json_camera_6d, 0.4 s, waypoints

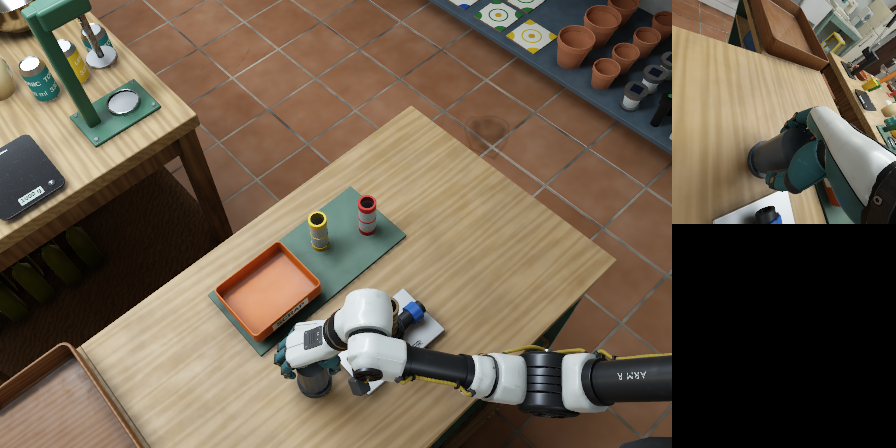R -43 264 1118, 6 53 84, -100 5 3, 59, tips 15 9 125, 21 84 125, 4 84 125, -13 84 121, -28 86 110. Base. Camera 2012, -5 -53 -84
{"arm": {"position": [-0.043, 0.264, 1.118], "rotation": [0.029, 0.843, -0.537, -0.998, 0.054, 0.032], "gripper": 0.059, "thumb": [0.015, 0.009, 0.125], "index": [0.021, 0.084, 0.125], "middle": [0.004, 0.084, 0.125], "ring": [-0.013, 0.084, 0.121], "little": [-0.028, 0.086, 0.110]}, "base": [0.000, 0.000, 0.000]}

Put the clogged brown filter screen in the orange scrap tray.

{"arm": {"position": [-0.036, 0.200, 1.029], "rotation": [-0.169, 0.835, -0.523, -0.984, -0.115, 0.135], "gripper": 0.060, "thumb": [0.015, 0.009, 0.125], "index": [0.021, 0.085, 0.125], "middle": [0.004, 0.084, 0.125], "ring": [-0.013, 0.085, 0.121], "little": [-0.027, 0.086, 0.110]}, "base": [0.000, 0.000, 0.000]}
